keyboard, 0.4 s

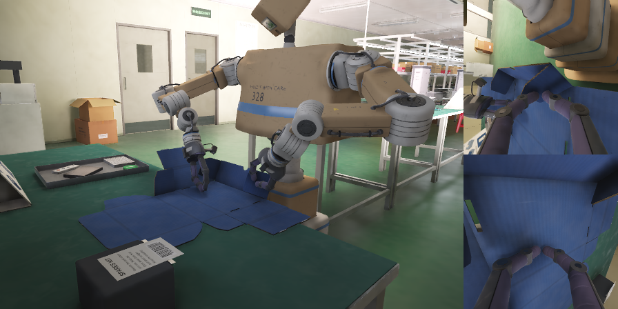R -89 338 990, 25 85 -47, 48 -53 -70, 2, tips 0 -9 145, 0 11 147. L 78 297 934, -29 65 70, 54 72 -44, 4, tips 0 10 146, 0 -10 146. Base. Camera 1159, 0 23 97, 100 -1 0

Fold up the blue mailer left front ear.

R> z20 thumb 0 0 -1 L> a1 f16 w26 i2 e3 l4 index 0 2 0
